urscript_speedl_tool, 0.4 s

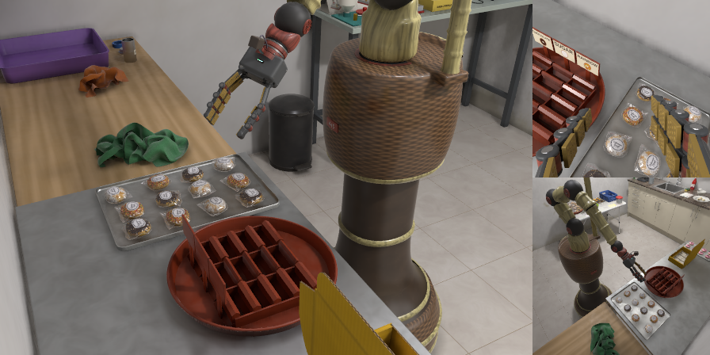R -90 543 1100, -53 64 -55, -82 -20 54, 73. Base. Camera 778, -1 53 85, 100 1 0

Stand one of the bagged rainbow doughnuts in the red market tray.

speedl(in_tool([-0.059, -0.019, 0.011, 0.07, -0.30, 0.15]), a=5)
rq_move(113)
set_base([0.000, 0.000, 0.000])
